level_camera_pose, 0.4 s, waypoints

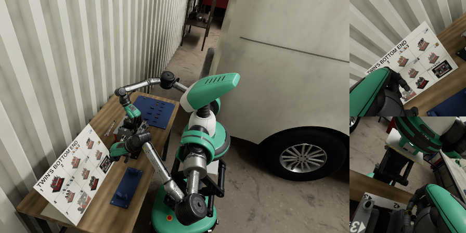R -119 932 1024, 2 100 -2, 86 -3 -51, 3, tips 18 34 106, 18 58 108, 7 45 62, -10 43 56, -22 42 51. L -140 830 645, 0 100 -1, 97 0 -24, 22, tips 15 -21 124, 15 -73 125, 6 -43 74, -10 -40 66, -21 -39 60. Base. Camera 1112, 9 63 77, 99 -14 0
R470733506502600498586497449003t500500500i500500500m500500500r500500500l500500500 L465708411500600499597500476022t500500500i500500500m500500500r500500500l500500500 B500500500

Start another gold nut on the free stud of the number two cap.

R470733506500600499581500441000t501515492i503485490m500500502r500500501l501500500 Lm500500499
